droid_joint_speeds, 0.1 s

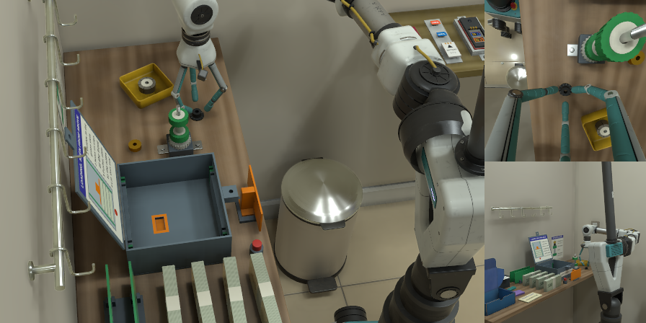R joints 103 76 -89 97 -88 96 -138, 505 -414 36, 0 0 -100, 94 -35 0, 34, tips 0 -24 199, 20 11 199, -20 12 199. Torso joints 251. Base. Camera 495 790 1276, -5 -64 -77, -100 4 4

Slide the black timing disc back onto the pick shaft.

[-0.07, 0.01, -0.03, 0.00, -0.03, -0.10, -0.02, 0.81, 0.000, 0.000, 0.000, 0.000, 0.000, 0.000, 0.000, 0.000, 0.000, 0.000, 0.000, 0.000, 0.00]
